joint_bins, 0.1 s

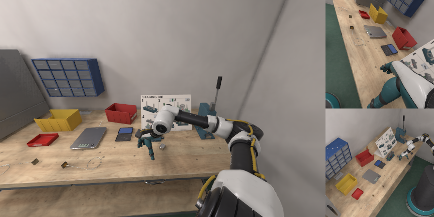R joints 6 83 118 -105 69 -141, 386 -306 136, -11 16 -98, 99 -9 -12, 96, tips 15 -12 123, 21 106 124, 4 106 125, -13 107 122, -28 104 102. Torso joints 362. Base. Head -48 27. Camera 66 -73 592, 59 -66 -47, -74 -67 2

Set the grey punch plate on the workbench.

127 127 113 139 126 125 255 128 128 128 128 128 128 128 128 128 128 128 128 128 128 128 128 128 128 128 128 128
